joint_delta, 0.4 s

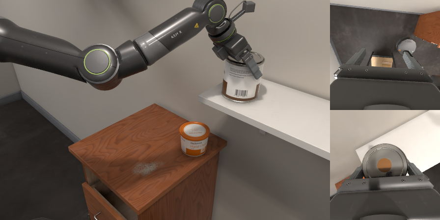R joints 48 62 53 44 -76 2, 650 -690 402, 56 -26 -79, -42 -91 0, 105. L joints -52 146 23 -17 104 138, 473 641 610, 0 0 -100, 0 -100 0, 110. Torso joints 935. Camera -31 -1058 723, 59 61 -53, 71 -70 -1

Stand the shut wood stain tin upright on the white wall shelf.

R499501502501501501479 L499500500501500500500
